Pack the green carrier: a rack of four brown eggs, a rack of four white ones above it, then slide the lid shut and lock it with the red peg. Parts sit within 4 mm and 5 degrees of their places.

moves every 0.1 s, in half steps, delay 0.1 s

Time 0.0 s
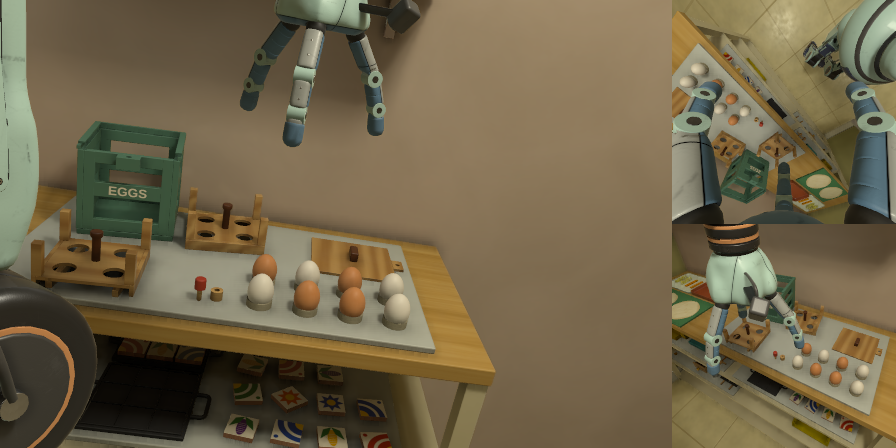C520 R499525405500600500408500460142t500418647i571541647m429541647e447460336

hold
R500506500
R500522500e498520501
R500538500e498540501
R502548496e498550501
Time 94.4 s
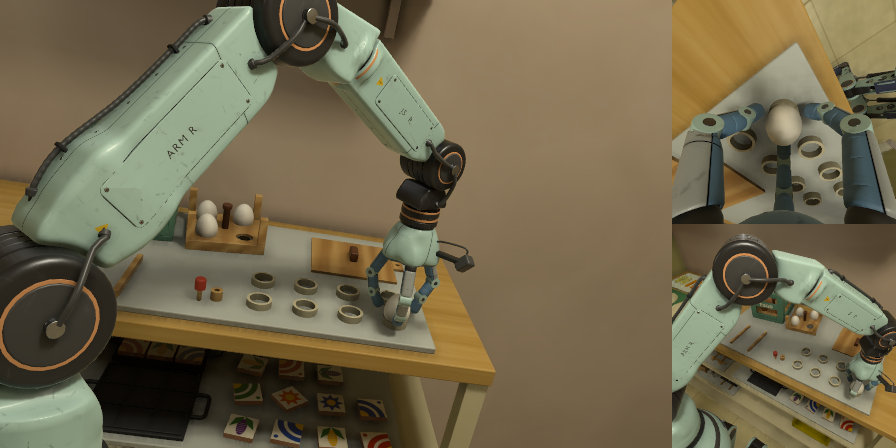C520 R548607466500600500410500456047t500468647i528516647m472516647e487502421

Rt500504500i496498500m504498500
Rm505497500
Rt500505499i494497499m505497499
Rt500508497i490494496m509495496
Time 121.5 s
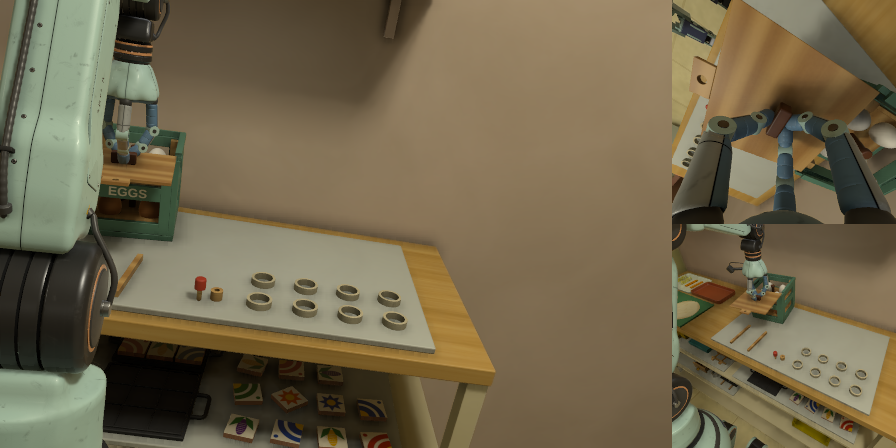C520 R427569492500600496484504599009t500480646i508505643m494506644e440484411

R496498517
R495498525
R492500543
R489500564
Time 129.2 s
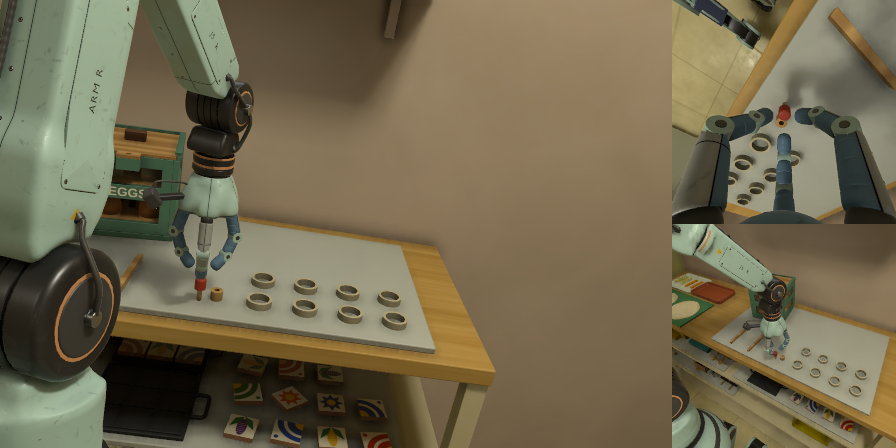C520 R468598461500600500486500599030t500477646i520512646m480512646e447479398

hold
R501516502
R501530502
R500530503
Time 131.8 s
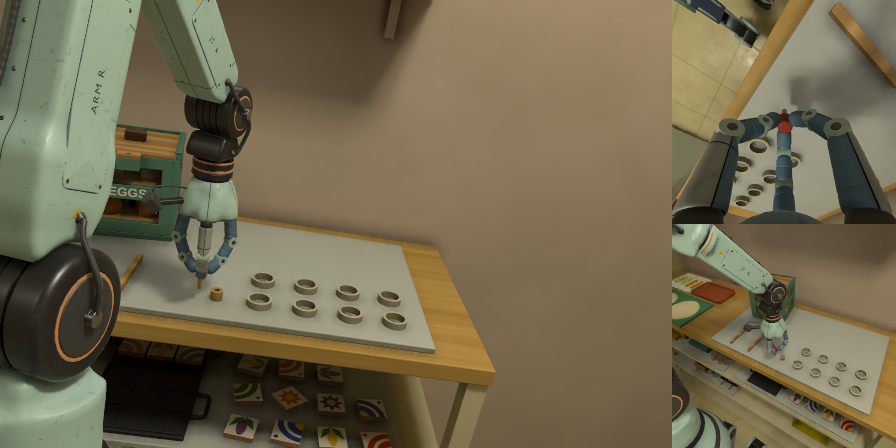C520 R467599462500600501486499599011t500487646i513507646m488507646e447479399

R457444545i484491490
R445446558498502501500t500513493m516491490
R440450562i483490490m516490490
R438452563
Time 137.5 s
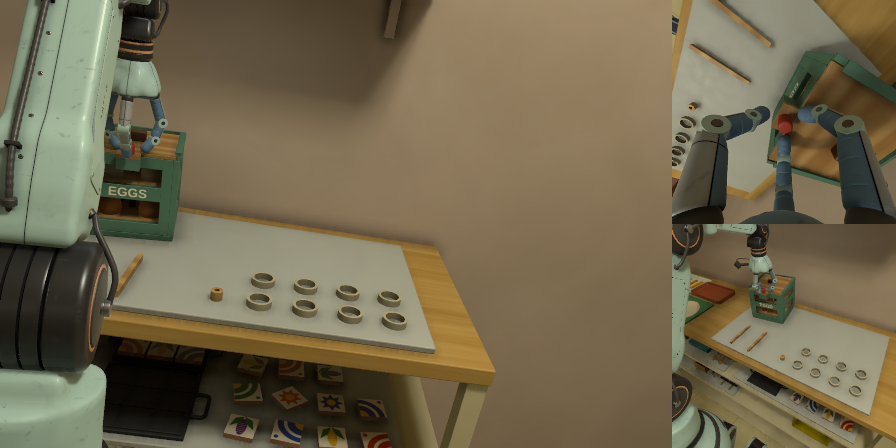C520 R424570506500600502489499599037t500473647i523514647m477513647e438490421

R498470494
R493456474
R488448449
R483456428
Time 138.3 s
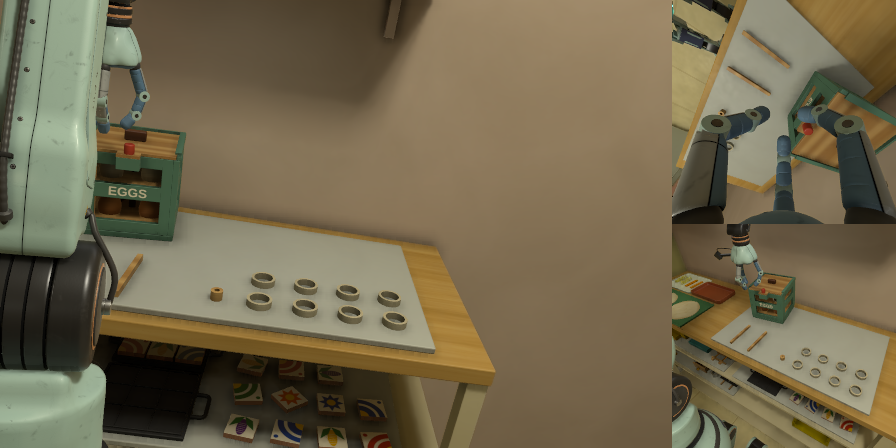C520 R420555488500600502489498599038t500473647i523514647m477513647e440481403

hold
hold
hold
hold
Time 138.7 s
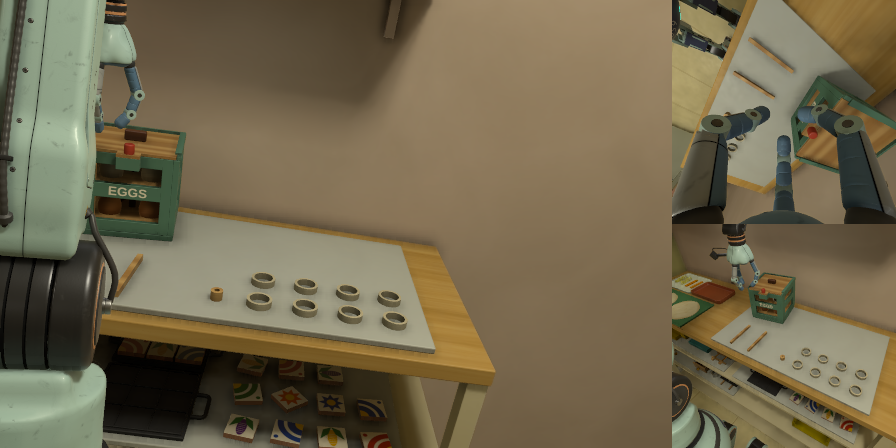C520 R419555485500600502489498599038t500473647i523514647m477513647e440480401

hold
hold
hold
hold
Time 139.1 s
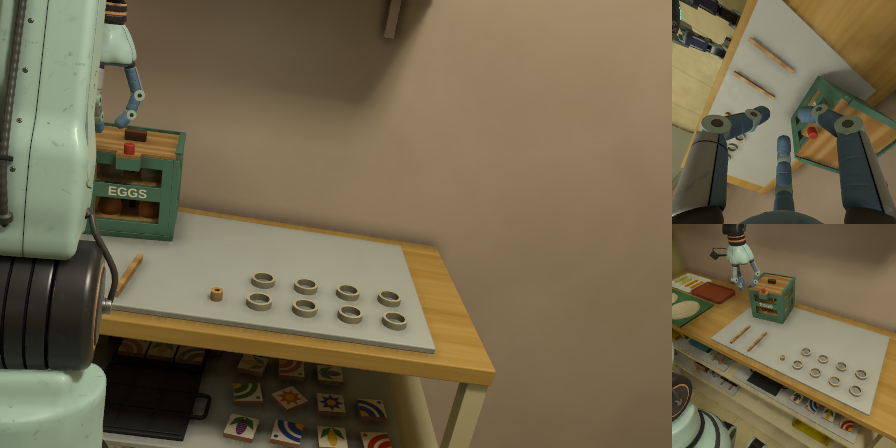C520 R419555485500600501489499599038t500473647i523514647m477513647e440480401

hold
hold
hold
hold
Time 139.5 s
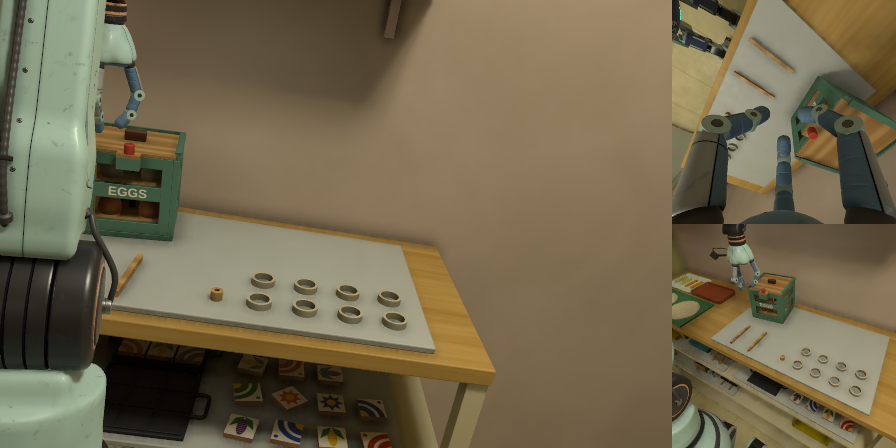C520 R419555485500600501489499599038t500473647i523514647m477513647e440480401

done
